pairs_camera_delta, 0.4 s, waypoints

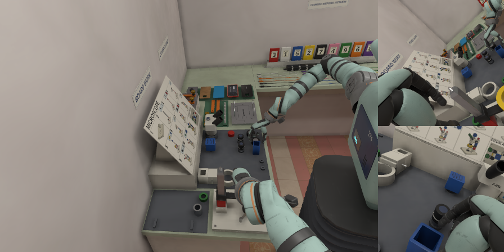R 333 72 1156, 1 97 26, -96 -7 27, 29, tips 13 11 105, 13 68 105, 5 37 62. L 141 173 653, 6 59 80, 24 77 -59, 15, tips 13 -20 104, 12 -59 105, 6 -36 62. Base. Camera 1681, -12 -78 -62

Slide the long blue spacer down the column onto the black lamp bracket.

R: position x=+1 y=+19 z=+10 rotation rx=+0.6 ry=+0.3 rz=+0.4 grip=-12 thumb thumb_x=+0 thumb_y=+8 thumb_z=+0 index index_x=+0 index_y=-9 index_z=+0 middle middle_x=+0 middle_y=+0 middle_z=+1 | L: position x=+0 y=+0 z=+0 thumb thumb_x=+0 thumb_y=+0 thumb_z=+0 index index_x=+0 index_y=+0 index_z=+0 middle middle_x=+0 middle_y=+0 middle_z=+0 | base forward=+0 left=+0 turn_left=+0.0
